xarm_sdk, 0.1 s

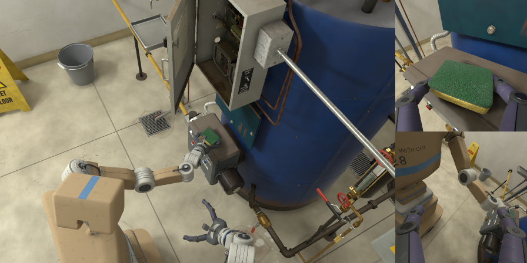R 386 -100 285, -29 79 -54, 79 52 33, 126, tips 0 -74 146, 0 74 147. L 711 342 19, 73 55 -41, 60 -80 0, 90, tips 0 57 146, 0 -50 146. Camera 155 -467 1512, 29 48 -83, 88 -47 3
right.set_servo_cartesian([386.2, -100.1, 284.7, 148.9, -50.7, 148.1])
right.set_gripper_position(850)
right.move_thumb(0.0, -74.4, 146.1)
right.move_index(0.0, 73.6, 146.7)
left.set_servo_cartesian([711.0, 341.8, 18.7, 179.7, -66.0, 37.4])
left.set_gripper_position(608)
left.move_thumb(0.0, 56.7, 146.0)
left.move_index(0.0, -50.0, 146.1)

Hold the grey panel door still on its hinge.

right.set_servo_cartesian([386.3, -100.1, 284.5, 148.9, -50.7, 148.1])
left.set_servo_cartesian([710.9, 341.8, 18.6, 179.7, -66.1, 37.4])
left.set_gripper_position(483)
left.move_thumb(0.0, 51.7, 146.0)
left.move_index(0.0, -42.0, 147.0)
